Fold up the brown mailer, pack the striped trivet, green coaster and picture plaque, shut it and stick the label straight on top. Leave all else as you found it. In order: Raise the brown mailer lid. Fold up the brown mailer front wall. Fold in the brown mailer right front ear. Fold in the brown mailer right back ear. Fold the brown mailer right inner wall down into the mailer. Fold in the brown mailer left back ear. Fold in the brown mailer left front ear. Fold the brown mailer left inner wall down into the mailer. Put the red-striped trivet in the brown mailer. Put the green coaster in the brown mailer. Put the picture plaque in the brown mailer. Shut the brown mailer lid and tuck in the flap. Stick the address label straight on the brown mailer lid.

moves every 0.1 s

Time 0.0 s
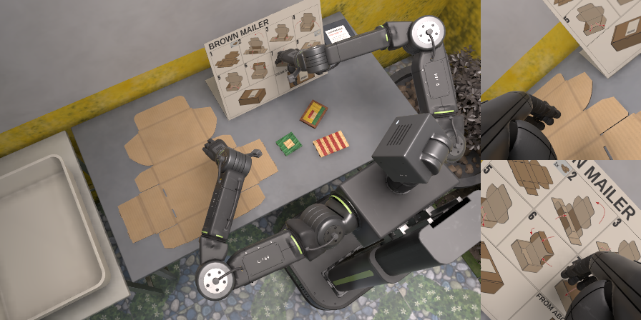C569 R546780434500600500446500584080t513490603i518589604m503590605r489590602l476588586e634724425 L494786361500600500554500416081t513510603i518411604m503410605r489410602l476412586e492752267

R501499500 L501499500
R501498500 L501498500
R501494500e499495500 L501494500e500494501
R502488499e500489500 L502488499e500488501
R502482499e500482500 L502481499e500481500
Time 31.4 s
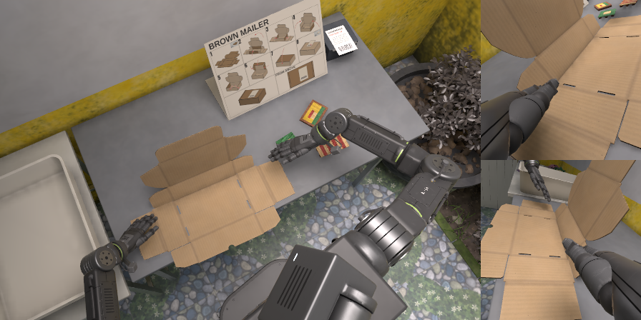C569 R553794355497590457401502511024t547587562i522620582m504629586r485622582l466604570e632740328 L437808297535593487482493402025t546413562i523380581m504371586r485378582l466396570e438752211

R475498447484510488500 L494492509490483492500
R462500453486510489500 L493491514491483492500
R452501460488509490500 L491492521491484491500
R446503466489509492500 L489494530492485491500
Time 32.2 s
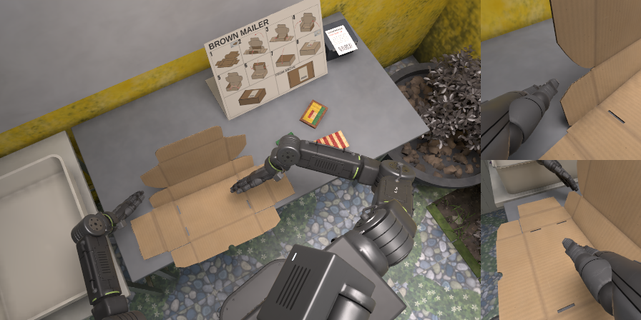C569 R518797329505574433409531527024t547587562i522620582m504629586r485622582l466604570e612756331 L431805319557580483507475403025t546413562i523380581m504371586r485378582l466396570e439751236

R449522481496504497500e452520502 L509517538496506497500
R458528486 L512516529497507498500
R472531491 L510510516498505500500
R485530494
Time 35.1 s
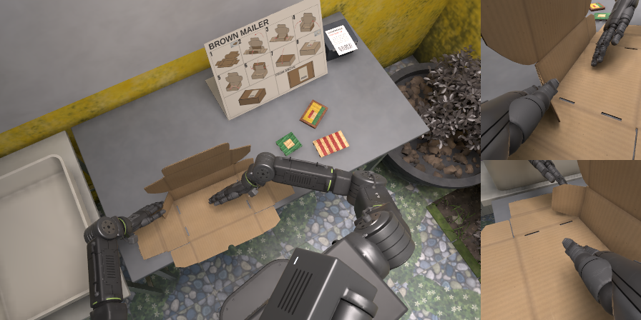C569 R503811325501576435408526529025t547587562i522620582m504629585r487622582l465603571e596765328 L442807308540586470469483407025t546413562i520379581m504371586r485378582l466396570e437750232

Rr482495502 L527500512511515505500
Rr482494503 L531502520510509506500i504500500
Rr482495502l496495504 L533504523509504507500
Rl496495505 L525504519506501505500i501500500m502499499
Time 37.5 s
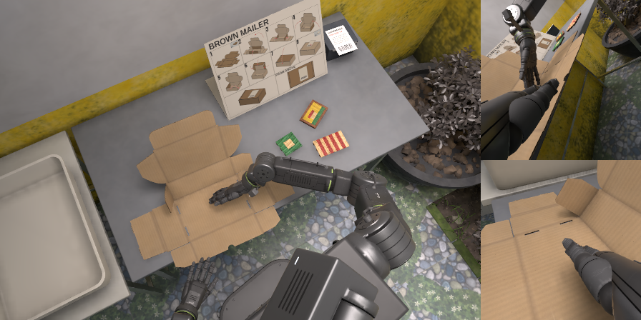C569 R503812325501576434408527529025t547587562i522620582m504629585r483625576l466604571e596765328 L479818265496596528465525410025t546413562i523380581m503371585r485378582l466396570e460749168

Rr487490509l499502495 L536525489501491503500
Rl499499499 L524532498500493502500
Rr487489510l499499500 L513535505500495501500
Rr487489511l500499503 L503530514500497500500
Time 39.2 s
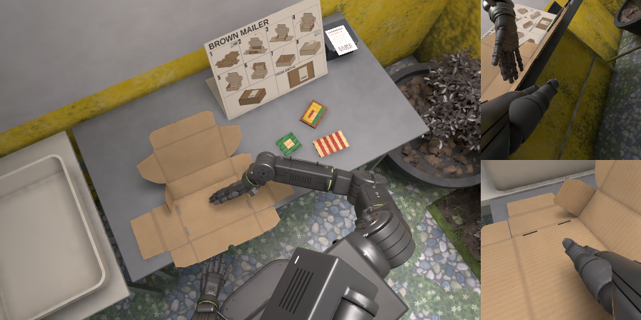C569 R503812325500576435408526530025t547587562i522620582m504629585r485624579l467603572e596765328 L486836274489595528477525406025t546413562i523380581m503371585r485378582l466396570e482766175

Rr488482515
Rl499500500
Rr489481515
hold
Rr489480516l499499500 L500494501
L500480500499501500500
Rr489480516l499501498 L499467501498502500500e499493490
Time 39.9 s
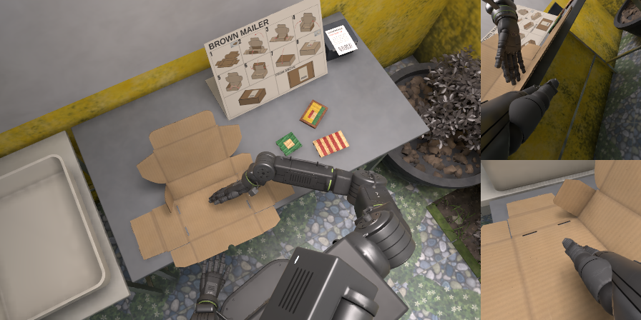C569 R503812325500576435408526530025t547587562i522620582m504629585r485623580l467603572e596765328 L486834274489595528476525406025t546413562i523380581m503371585r485378582l466396571e482765174

Rr489479516l499500499 L497461504497503500500
Rr489479517 L494460509497503499500l500500499
Rl499498501 L490462516495504498500l500499499
Rr489478517 L486466523493505497500l499499498
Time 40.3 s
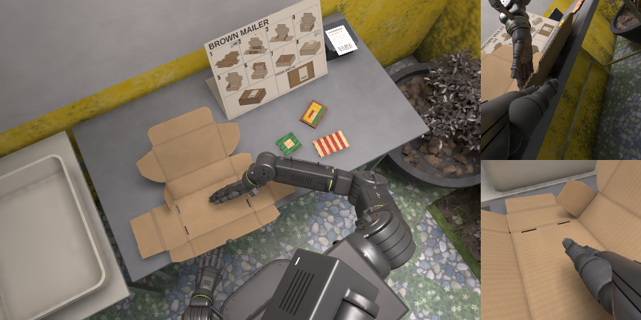C569 R503811325499576435408525531025t547587562i522620582m504629585r485624579l467603570e596765328 L484819277492597523472520406025t546413562i523380581m503371585r485379582l468399574e478763173

Rr489477518 L483471529491507496500
Rr489476518l499499501 L480476533490508495500
Rr489476518l499500501 L478484536488508496500r498499498l498497496
Rr489476518l499499501 L477492538488507497500r497496495l498497496
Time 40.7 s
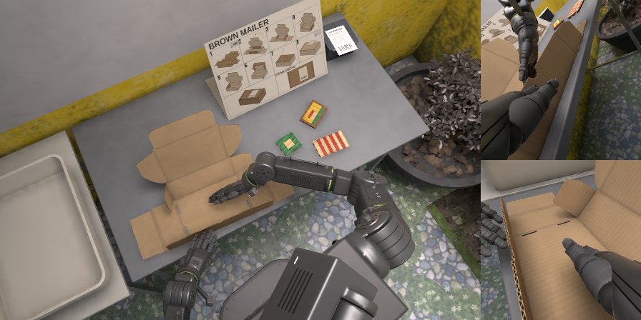C569 R503812325500576435408526531025t547587562i522620582m504629585r485623580l466602571e596765328 L479812286497599512465510407025t546413562i523380581m503371585r488383587l468399574e464766186

Rr490476518l500499501 L478502538489506498500r496494493l498496495
R504509496494499493500r490475518 L482508532492505498500r496495495l499499499
Rl500500501 L489507520495503498500r495496495l500500501
Rr490475519 L499501502500499499500r495497496
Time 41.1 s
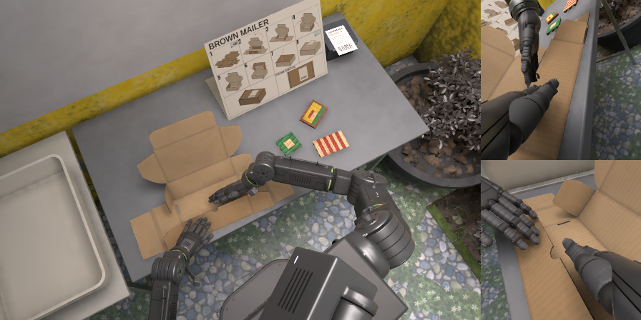C569 R503811325500576435408526531025t547587562i522620582m504629585r485623580l466602572e596765328 L473813296500600502458502409025t546413562i523380581m504371585r491378581l466396570e458768201

L511495482505495501500r491498497l501501501
Rr490474519 L520491470509493501500r491499498e519494454
R504510496 L527489466510492498500r494501501
L528484478507493494500r496502502
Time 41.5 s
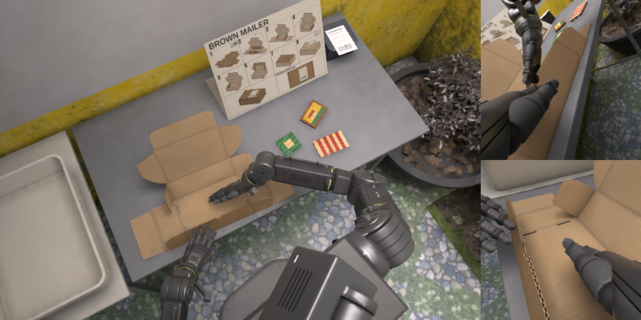C569 R503811326500576435408526530025t547587562i522620582m504629585r486623581l467602572e596765328 L478810288500599511464510407025t546413562i523380581m504371585r483376579l467397571e463766189

Rl499500500 L524475500502496488500r498502502
Rl500501500 L519467520498500484500r500500501
Rr489474519 L516462530496502482500r503500501
Rr489473519l500501499 L512467528495502485500r504501502
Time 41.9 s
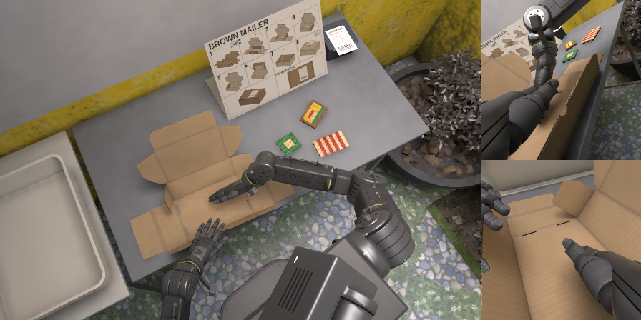C569 R503811326500576435408526531025t547587562i522620582m504629585r486622581l467603572e596765328 L487798293519598511469516406025t546413562i523380581m503371585r483377581l467397571e463768192

L507479517497502490500
Rl499501498
Rl499500500
Rr489474518
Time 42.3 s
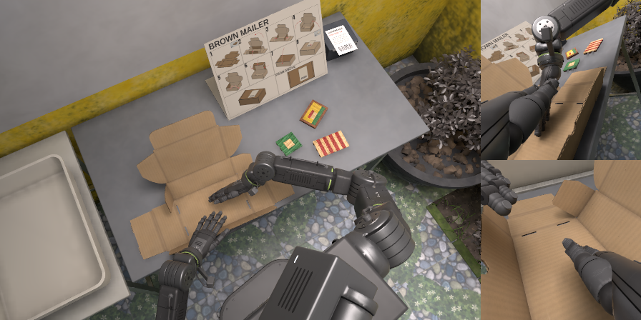C569 R503811326500576435408526531025t547587562i522620582m504629585r486622581l466604571e596765328 L489794295525597508469516406025t546413562i523380581m503371585r485378582l467397571e462769199

Rl500499501
Rl500500499
Rl501500500
Rr488474518
hold
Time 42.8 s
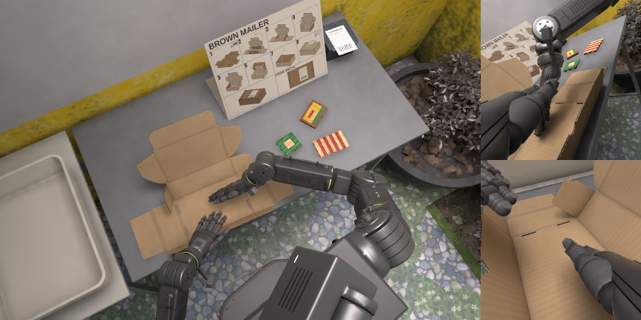C569 R503811326499576435408526531025t547587562i522620582m504629585r486622581l467604571e596765328 L489794295525597508469516406025t546413562i523380581m503371585r485378582l467397571e462769198

hold
Rr488474517 Lt502501500i500501501
Lt515514508i498507508m500505505r501501501
Lt519537524i497515514m500515512r502508507l501502503
L501500500t502561536i496522517m500526516r503515512l503504506
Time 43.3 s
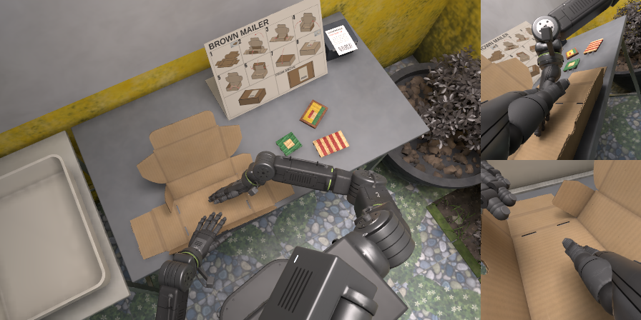C569 R502811326499576435408526531025t547587562i522620582m504629585r486622581l467604571e596765328 L489794295525597508469516406032t560427571i521387589m504377591r486381585l467397572e462769198

Lt467575534i497521513m500527513r503523515l507510511
Rr488474518 Lt453559520i498513508m500523508r502518511l508511510
Lt461538504i499509504m500514503r501512506l505507506
Lt480518497r501509504l502504503
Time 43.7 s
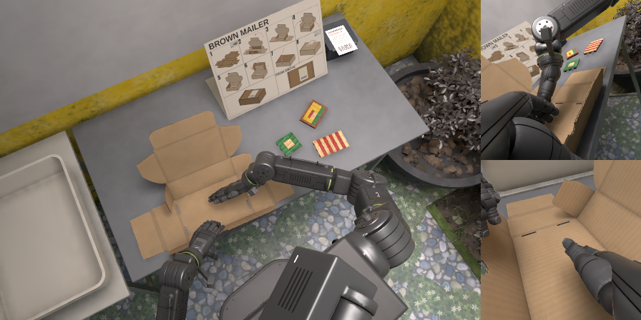C569 R502811326499576435408526531025t547587562i522620582m504629585r486622581l467604571e596765328 L489794295525597508469516406081t522502606i518408603m504408605r489404600l475408583e462769198

Lt491508497l501504503
Lt496503499i500501501
hold
Rr488473519
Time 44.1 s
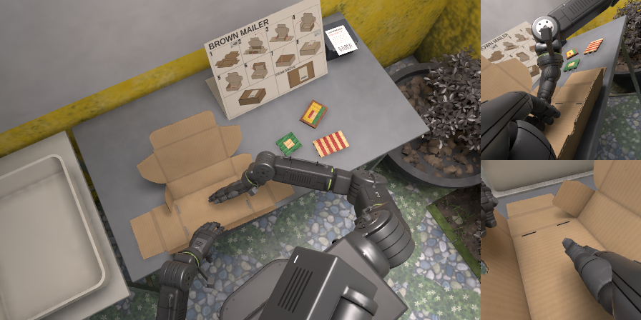C569 R503811326500576435408526531025t547587562i522620582m504629585r486622581l467604571e596765328 L489794295525597508469516406081t513511603i518410604m504410605r489410602l476412586e462769198

hold
L499500500500498499500t500498501i500505501m500504500r500503500l501502501
L499500502499493496500t500492501i500511501m500509500r500508500l501506503
L499500504497488493500t500488501i500514501m500513500r500511500l501508504
